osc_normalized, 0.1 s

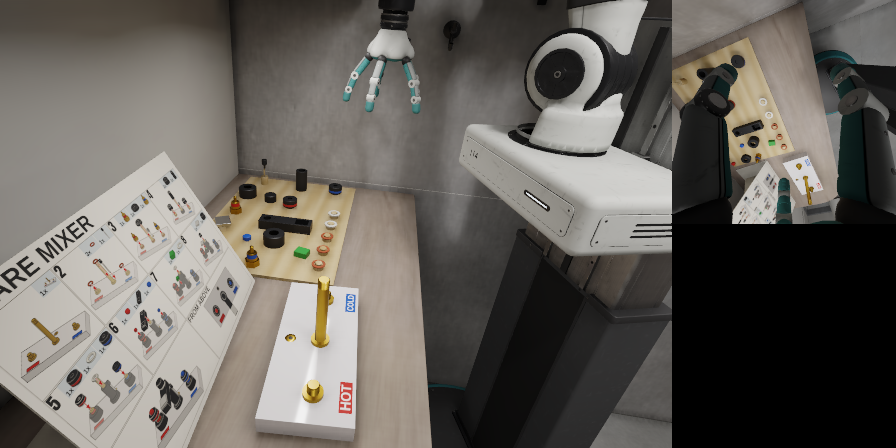R 246 -363 320, 0 0 -100, 0 100 0, 158, tips 0 -90 147, 85 -28 147, 53 73 147, -53 73 147, -85 -28 147. Base. Camera 516 556 501, -17 -86 -48, -99 15 7

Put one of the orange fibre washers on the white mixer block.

[0.002, -0.001, -0.003, 0.001, 0.000, 0.000, -1.00, 0.000, 0.000, 0.000, 0.000, 0.000, 0.000, 0.000, 0.000, 0.000, 0.000, 0.000, 0.000, 0.000, 0.000, 0.000, 0.000, 0.000, 0.000]
